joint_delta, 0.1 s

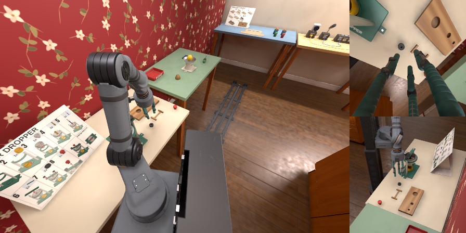R joints 47 38 14 124 -7 33 27, 195 -469 135, 3 -23 -97, 85 -51 14, 48. Torso joints 683. Base. Camera -50 91 756, 9 -66 -74, -99 -14 0

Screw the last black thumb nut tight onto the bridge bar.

R503491590503504431479500 B500500500
